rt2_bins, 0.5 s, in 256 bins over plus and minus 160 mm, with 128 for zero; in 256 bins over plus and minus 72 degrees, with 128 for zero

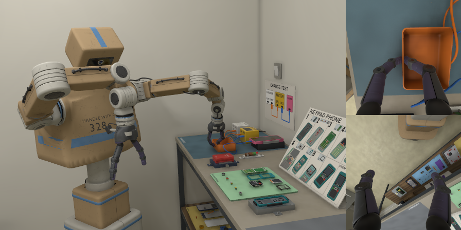R 369 -177 187, 0 0 -100, 0 100 0, 126, tips 0 -74 146, 0 74 147. L 239 618 32, -24 23 -94, 69 72 0, 0, tips 0 6 145, 0 -6 145. Base. Camera 1127 -938 581, -59 78 -21, 81 59 -5

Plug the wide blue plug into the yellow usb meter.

0 128 128 128 128 128 128 0 128 128 128 128 128 128 129 129 127 128 128 128 255 128 145 140 128 106 148 128 128 128
